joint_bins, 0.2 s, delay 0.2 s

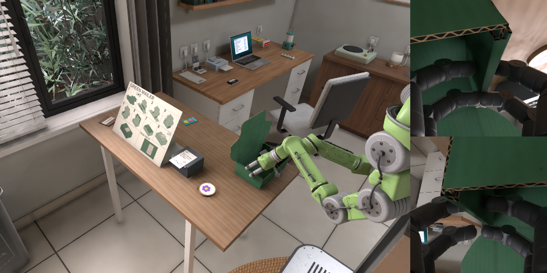R joints -28 -16 19 102 121 87 107, 514 -117 66, 68 -24 -70, 27 96 -7, 9, tips 19 -13 131, 18 12 131, -18 10 130, -18 -10 131. L joints -27 -16 37 83 120 99 81, 526 108 58, 53 28 -80, -2 95 32, 9, tips 18 14 132, 18 -11 127, -18 -4 126, -18 8 125. Torso joints 708. Base. Camera 107 974 953, 50 -62 -60, -74 -67 7

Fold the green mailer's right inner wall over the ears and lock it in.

128 128 128 128 128 128 128 0 128 131 127 128 123 127 128 128 127 128 129 126 128 128 128 128 128 128 128 0 128 128 128 128 128 128 128 128 128 128 128 128 128 128 128 128
